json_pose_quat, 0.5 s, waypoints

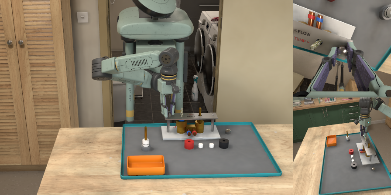R 623 35 117, 0 0 -100, 33 -95 0, 23. Base. Camera 2307 -104 879, -92 2 -38, 3 100 0
{"arm": {"position": [0.623, 0.035, 0.117], "rotation": [0.002, -0.986, -0.165, 0.000], "gripper": 0.023}, "base": [0.000, 0.000, 0.000]}

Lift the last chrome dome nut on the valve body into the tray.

{"arm": {"position": [0.623, 0.035, 0.118], "rotation": [0.001, -0.755, -0.656, 0.000], "gripper": 0.000}}
